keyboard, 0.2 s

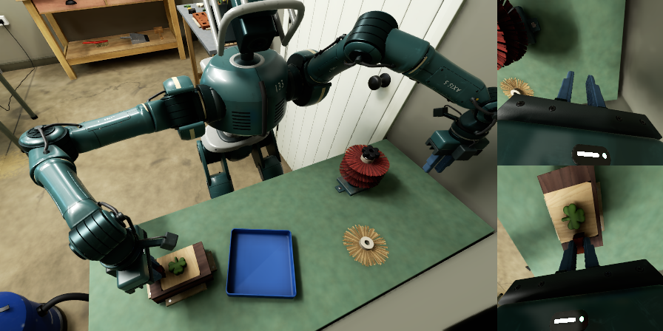R -213 556 168, 11 99 4, 40 -1 -92, 15. L 526 510 435, 0 100 0, 100 0 -1, 24. Base. Camera 638, 0 75 66, 100 0 0

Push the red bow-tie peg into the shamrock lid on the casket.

R> a1 f2 s1 x15
